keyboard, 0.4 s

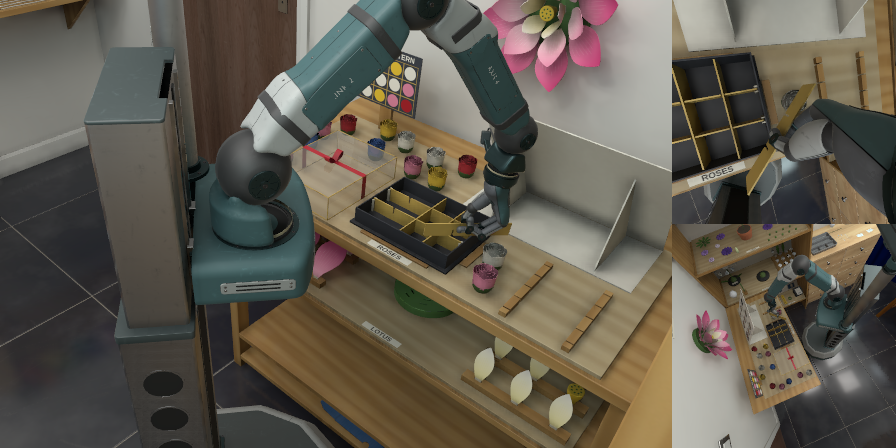R 289 752 1014, -69 72 3, 72 69 -13, 0, tips 36 56 113, 20 46 121, 5 33 87. Base. Camera 859, 3 59 80, 100 -5 0

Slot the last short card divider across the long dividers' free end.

> a37 w59 i1 q17
